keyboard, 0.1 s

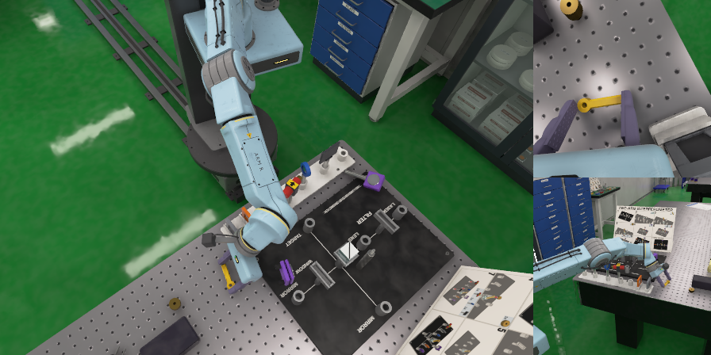R -73 853 255, -57 79 -24, -39 0 92, 62. Camera 860, 3 87 50, 100 -3 0

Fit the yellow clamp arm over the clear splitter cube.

> r6 x10
